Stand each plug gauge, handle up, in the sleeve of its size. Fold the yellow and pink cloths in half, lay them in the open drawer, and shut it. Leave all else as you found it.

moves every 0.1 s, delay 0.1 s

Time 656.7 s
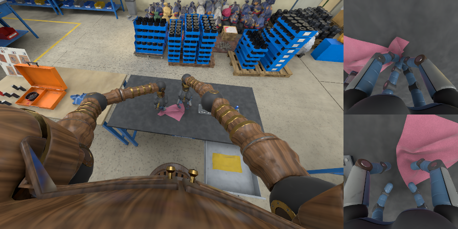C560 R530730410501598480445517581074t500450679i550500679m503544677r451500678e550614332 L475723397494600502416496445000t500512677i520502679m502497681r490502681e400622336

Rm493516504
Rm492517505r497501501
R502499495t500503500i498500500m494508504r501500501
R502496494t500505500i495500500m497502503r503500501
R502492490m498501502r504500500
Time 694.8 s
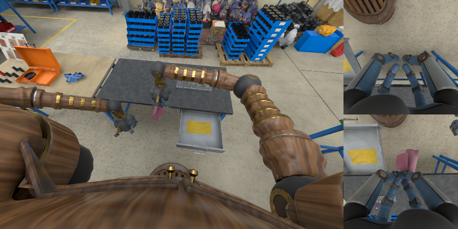C560 R483665367499600500441499581007t500488679i510499680m498514681r494501679e584595338 L422699334501600500420501440020t500520679i520500679m500480679r480500679e343567303

hold
hold
hold
hold
hold
hold
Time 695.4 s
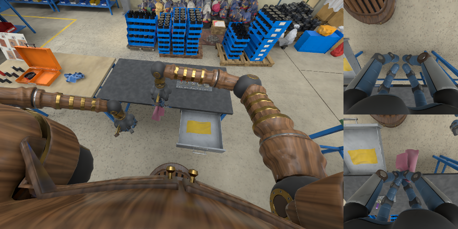C560 R483665367499600500441499581007t500488679i510499680m498514681r494501679e584595338 L422699334501600500420501440020t500520679i520500679m500480679r480500679e343567303

hold
hold
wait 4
B501501500
B503502500
R501499499 B504503500
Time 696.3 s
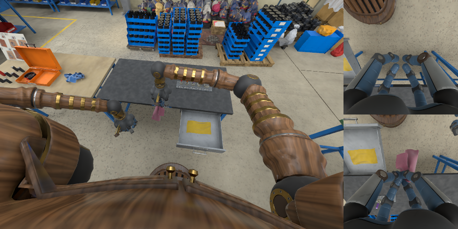C560 R482665367499600500441499581007t500488679i510499680m498514681r494501679e584595338 L422699335501600500420501440020t500520679i520500679m500480679r480500679e343567303

B505504500
B506505500
B506505500
B507505500
B508506500
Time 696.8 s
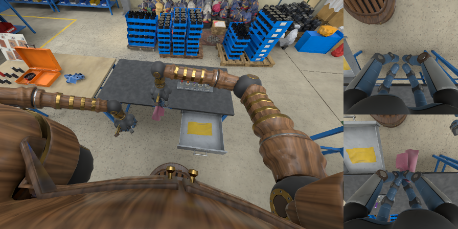C560 R483665367499600500441499581007t500488679i510499680m498514681r494501679e584595337 L422699334501600500420501440020t500520679i520500679m500480679r480500679e343567303

B508506500
B508506500
B508506500
B507506500
B507506500
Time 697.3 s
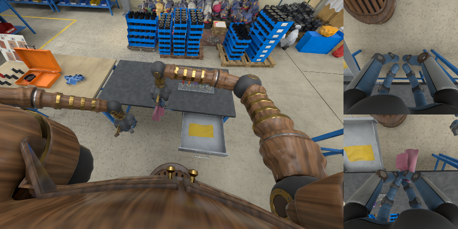C560 R483665367499600500441499581007t500488679i510499680m498514681r494501679e584595337 L422699334501600500420501440020t500520679i520500679m500480679r480500679e343567303

B506505500
B505504500
B505504500
B504503500
hold
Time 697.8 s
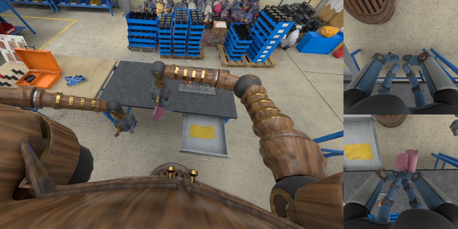C560 R483665367499600500441499581007t500488679i510499680m498514681r494501679e584595337 L422699334501600500420501440020t500520679i520500679m500480679r480500679e343567303

B501501500
B502502500
B505504500
B510507500
B515512500
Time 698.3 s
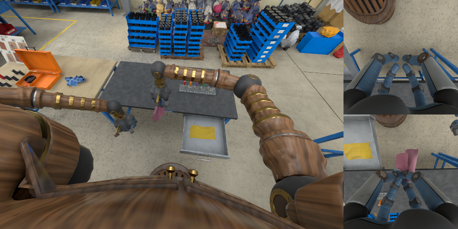C560 R482664367499600500441499581007t500488679i510499680m498514682r494501679e584595338 L422699335501600500420501440020t500520679i520500679m500480679r480500679e343567304

B520516501
L500500500 B525519501
B529522500
B532526500
B536528500
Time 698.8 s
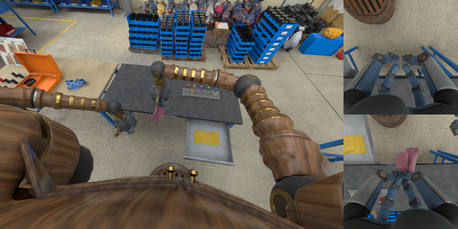C560 R482665367499600500441499581007t500488679i510499680m498514682r494501679e585595336 L422699335501600500420501440020t500520679i520500679m500480679r480500679e344567302

B539530500
B541533501
B544535501
B546536500
B547537500
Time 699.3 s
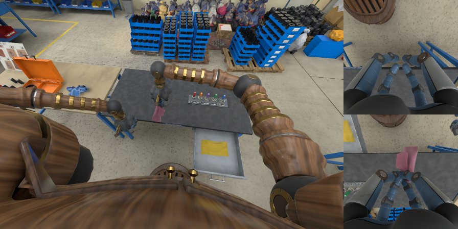C560 R482665367499600500441499581007t500488679i510499680m498514682r494501679e585595335 L422699335501600500420501440020t500520679i520500679m500480679r480500679e344567301

B548537500
B548537500
B547537501
B546537501
B545536500
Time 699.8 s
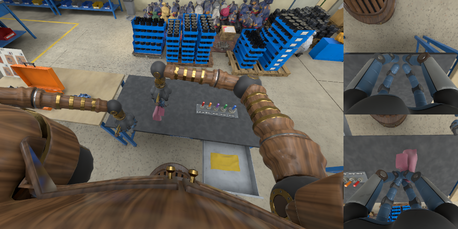C560 R483665367499600500441499581007t500488679i509499680m498514682r494501679e586595334 L422699334501600500420501440020t500520679i520500679m500480679r480500679e345567300

B543534500
B541532501
B538530501
B535527500
B531524500
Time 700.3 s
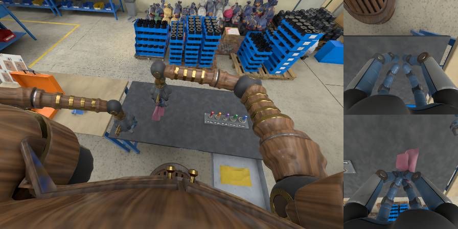C560 R483665366499600500441499581007t500488679i510499680m498514682r494501679e586595335 L422699334501600500420501440020t500520679i520500679m500480679r480500679e344567300

B527521500
B523518500
B518514500
B513510500
B508506500
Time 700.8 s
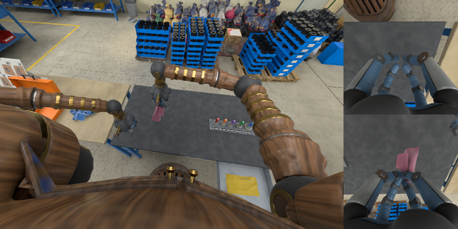C560 R483665366499600500441499581007t500488679i509499680m498514682r494501679e585595336 L422699334501600500420501440020t500520679i520500679m500480679r480500679e344567301

B504503500
hold
hold
hold
hold
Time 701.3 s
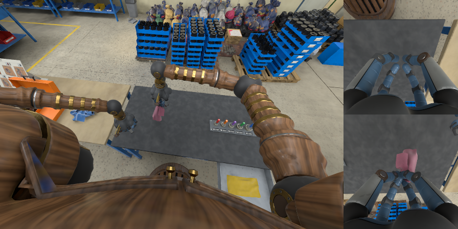C560 R483665367499600500441499581007t500488679i509499680m498514682r494501679e584595338 L422699334501600500420501440020t500520679i520500679m500480679r480500679e343567303

hold
hold
hold
hold
hold
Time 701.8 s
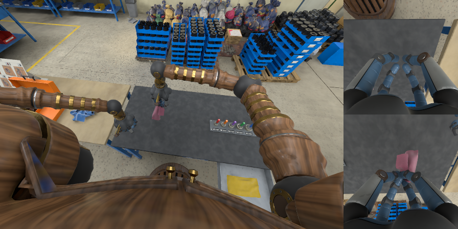C560 R483665367499600500441499581007t500488679i509499680m498514682r494501679e584595337 L422699334501600500420501440020t500520679i520500679m500480679r480500679e343567303

hold
hold
hold
hold
hold
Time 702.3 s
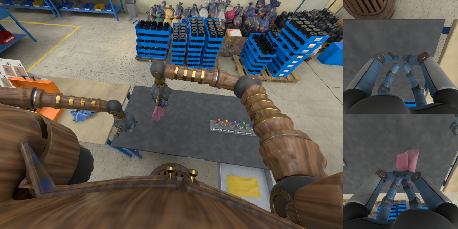C560 R483665367499600500441499581007t500488679i509499680m498514682r494501679e584595337 L422699334501600500420501440020t500520679i520500679m500480679r480500679e343567303

hold
hold
hold
hold
hold
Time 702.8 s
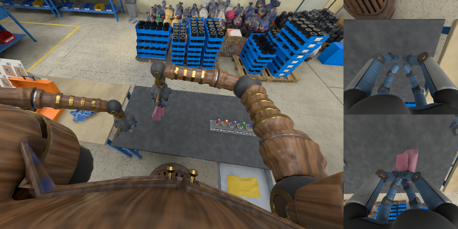C560 R483665367499600500441499581007t500488679i509499680m498514682r494501679e584595338 L422699334501600500420501440020t500520679i520500679m500480679r480500679e343567303

hold
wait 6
L504499503499500496500t500503500i504500500m500496500r496500500
L507499507497499492500t500509500i509500500m500491500r491500500
L509498511496498488500t500514500i515500500m500485500r486500500
L511498513495498485500t500514500i514500500m500486500r486500500
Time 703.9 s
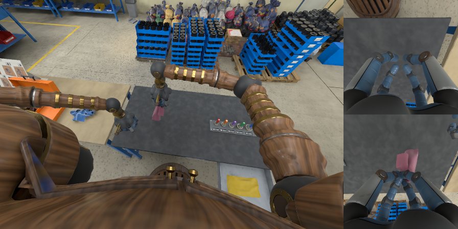C560 R483665367499600500441499581007t500488679i509499680m498514682r494501679e584595338 L424699337509600497420505440030t500525679i524500679m500476679r476500678e343567303

L511499515495498484500
L512499516495498483500
L512498516495498483500
L512498515495498483500
L513499515495498483500
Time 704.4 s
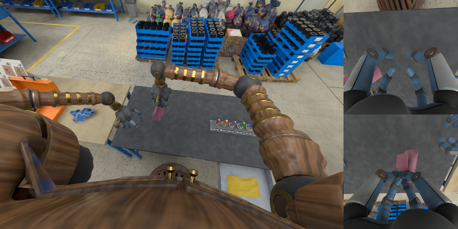C560 R483665367499600500441499581007t500488679i509499680m498514682r494501678e584595337 L431698345539591488427522435053t500537679i536500679m500464679r464500679e341571298

L513500515495498484500e502539490
L512500515494498484500e505540492
L513499515494497484500e508543493
L513499515495497484500e511543495
L513500514495498484500e514542497
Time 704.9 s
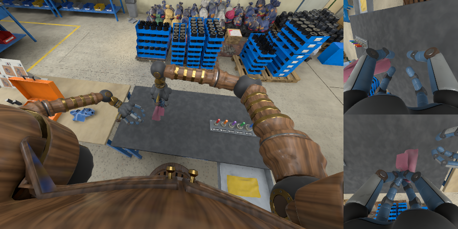C560 R483665367499600500441499581007t500488679i509499680m498514682r494501678e584595337 L439697354566573480439535429054t500537679i536500679m500464679r463500679e342592292

L512500513495498484500e516539500
L511500512496498486500e516534503
L509500509497498489500e514526504
L507500506498499492500
L504499502499499496500
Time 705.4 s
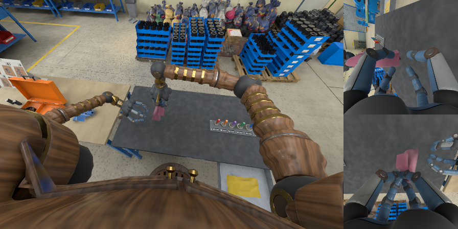C560 R483665367499600500441499581007t500488679i509499680m498514682r494501678e584595337 L445697361583552478452543424054t500537679i536500679m500464679r463500679e349610291

hold
hold
L501499499
hold
hold
hold
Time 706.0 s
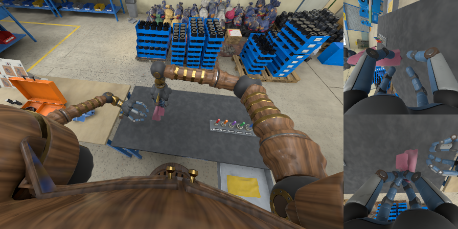C560 R483665367499600500441499581007t500488679i509499680m498514682r494501678e584595337 L446697362584550478454544423054t500537679i536500679m500464679r463500679e350613292

hold
hold
hold
hold
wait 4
R502497499500495500500
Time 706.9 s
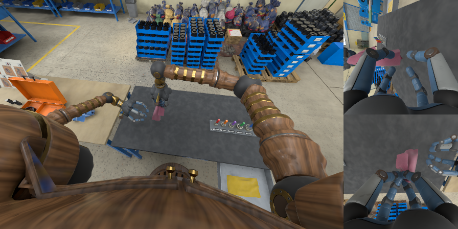C560 R483665367499600500441499581007t500488679i509499680m498514682r494501678e584595337 L446697362584550478454544423054t500537679i536500679m500464679r463500679e350613292

R502495499500489500500
R502494499500485500500
R502494499500483500500
R503493499500482500500
R503493499500481500500e500490503
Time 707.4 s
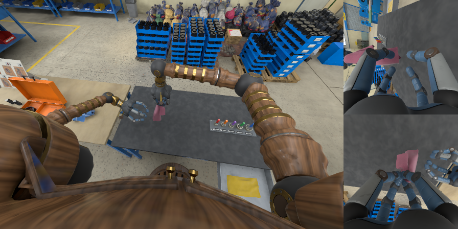C560 R483662367499600500423499564007t500488679i509499680m498514682r494501678e584593338 L446697362584550478454544423054t500537679i536500679m500464679r463500679e350613292

R502493499500481500500
R502492499500482500500
R503492499500482500500
R503493499500482500500
R503493499500482500500e499492502
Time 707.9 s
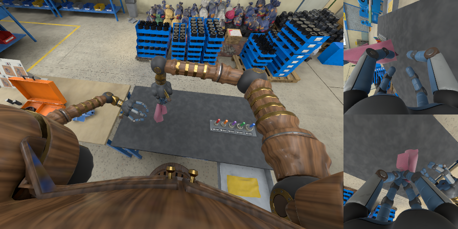C560 R484658367499600500405500532007t500488679i509499680m498514682r494501678e586588339 L446697362584550478454544423054t500537679i536500679m500464679r463500679e350613292

R503493499500481500500e500491502
R502493499500481500500e499491502
R502493499500482500500
R502492499500482501500
R502493499500482501500
